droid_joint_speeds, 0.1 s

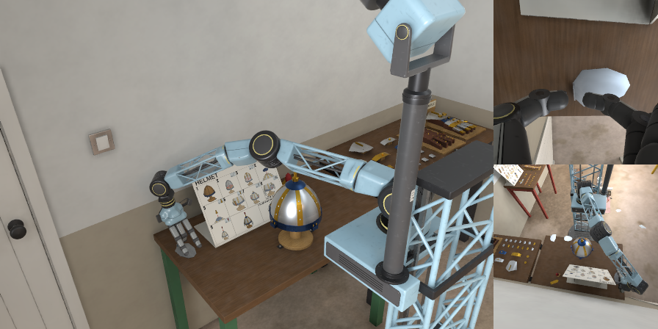R joints -16 82 45 46 -51 73 -129, 814 448 40, -7 -10 -99, -100 1 7, 18, tips 0 -22 158, 30 124 157, 0 20 160, -30 121 160. Torso joints 539. Base. Camera -583 1009 1200, 73 -48 -49, -58 -81 -6

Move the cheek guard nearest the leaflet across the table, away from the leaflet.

[-0.01, 0.03, 0.00, 0.02, -0.06, -0.07, -0.18, 0.88, 0.000, 0.000, 0.000, 0.000, 0.000, 0.000, 0.000, 0.000, 0.000, 0.000, 0.000, 0.000, -0.001, 0.000, 0.000, 0.00]
